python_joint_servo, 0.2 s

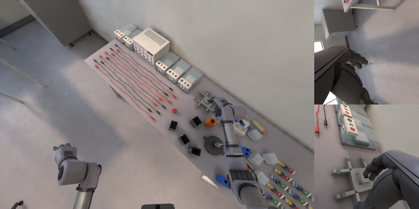R joints 3 21 87 25 -54 -7, 499 -400 106, 0 0 -100, 100 7 0, 56, tips 15 11 125, 24 82 125, 5 83 126, -11 40 66, -27 38 59. L joints -40 15 137 -35 -85 0, 189 449 262, -34 69 -63, -94 -21 27, 96, tips 15 12 123, 26 -105 124, 5 -106 125, -16 -106 122, -40 -102 103. Torso joints 649. Base. Camera 216 -2 916, 36 -1 -93, -3 -100 0
right.servo_j([0.057, 0.361, 1.517, 0.435, -0.936, -0.116])
right.gripper.move(0.056)
right.move_thumb(0.015, 0.011, 0.125)
right.move_index(0.024, 0.082, 0.125)
right.move_middle(0.005, 0.083, 0.126)
right.move_ring(-0.011, 0.040, 0.066)
right.move_little(-0.027, 0.038, 0.059)
left.servo_j([-0.700, 0.260, 2.391, -0.616, -1.482, 0.002])
left.gripper.move(0.096)
left.move_thumb(0.015, 0.012, 0.123)
left.move_index(0.026, -0.105, 0.124)
left.move_middle(0.005, -0.106, 0.125)
left.move_ring(-0.016, -0.106, 0.122)
left.move_little(-0.040, -0.102, 0.103)
torso.move(0.649)
base.move(0.000, 0.000, 0.000)

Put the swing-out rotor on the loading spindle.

right.servo_j([0.156, 0.243, 1.360, 0.077, -0.894, 0.267])
right.move_index(0.023, 0.083, 0.125)
right.move_ring(-0.012, 0.040, 0.066)
left.servo_j([-0.699, 0.260, 2.391, -0.614, -1.483, 0.003])
